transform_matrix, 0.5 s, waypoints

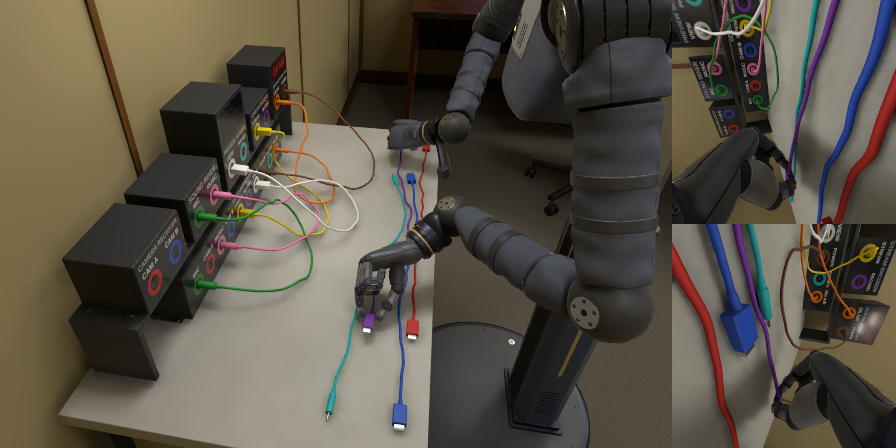R 314 -354 29, 13 -80 -59, 99 17 -1, 5, tips 15 32 125, 16 60 126, 7 44 66, -10 42 59, -22 41 53. L 314 251 29, 11 80 -59, -99 13 -1, 6, tips 15 -32 124, 16 -61 125, 7 -44 66, -10 -42 59, -22 -41 53. Base. Camera 266 829 673, 15 -78 -61, -98 -18 0
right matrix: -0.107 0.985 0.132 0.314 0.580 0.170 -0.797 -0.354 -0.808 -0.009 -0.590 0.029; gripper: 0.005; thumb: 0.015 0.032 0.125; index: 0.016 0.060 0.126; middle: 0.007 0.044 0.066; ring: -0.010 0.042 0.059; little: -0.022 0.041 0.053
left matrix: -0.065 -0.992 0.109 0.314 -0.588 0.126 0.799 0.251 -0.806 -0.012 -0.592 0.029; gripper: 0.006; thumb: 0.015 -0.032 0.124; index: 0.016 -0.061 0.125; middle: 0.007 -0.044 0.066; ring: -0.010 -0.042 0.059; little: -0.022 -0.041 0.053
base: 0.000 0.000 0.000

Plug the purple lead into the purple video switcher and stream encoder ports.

right matrix: -0.107 0.986 0.132 0.314 0.579 0.169 -0.797 -0.352 -0.808 -0.009 -0.589 0.038; gripper: 0.000; thumb: 0.016 0.039 0.123; index: 0.017 0.053 0.124; middle: 0.007 0.044 0.068; little: -0.022 0.041 0.054
left matrix: -0.064 -0.992 0.109 0.314 -0.588 0.126 0.799 0.249 -0.807 -0.012 -0.591 0.038; gripper: 0.002; thumb: 0.015 -0.034 0.123; index: 0.016 -0.059 0.125; middle: 0.007 -0.044 0.067; ring: -0.010 -0.042 0.060; little: -0.021 -0.040 0.055
